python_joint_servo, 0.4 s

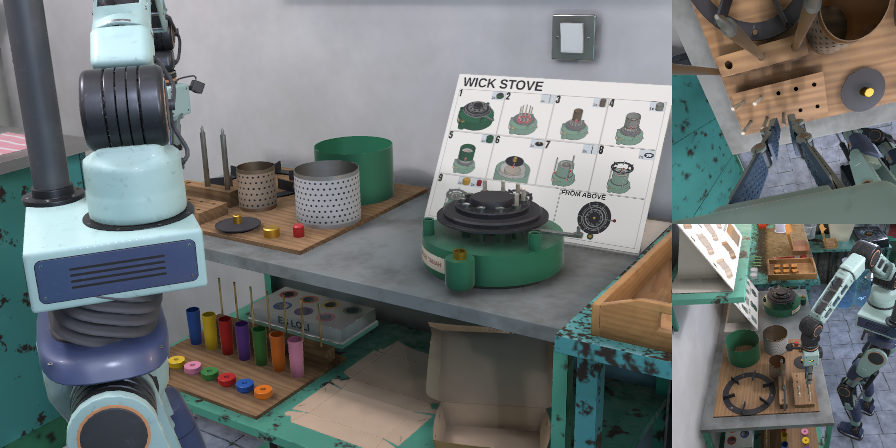R joints -81 48 -3 79 3 54 39, 138 579 958, -1 0 -100, 61 -79 0, 17. Torso joints 427. Base. Camera -43 -1182 1408, 27 91 -31, 95 -30 -5
arm.servo_j([-1.420, 0.830, -0.056, 1.380, 0.057, 0.937, 0.688])
arm.gripper.move(0.017)
torso.move(0.427)
base.move(0.000, 0.000, 0.000)

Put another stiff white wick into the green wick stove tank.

arm.servo_j([-1.420, 0.833, -0.055, 1.387, 0.057, 0.927, 0.689])
arm.gripper.move(0.000)
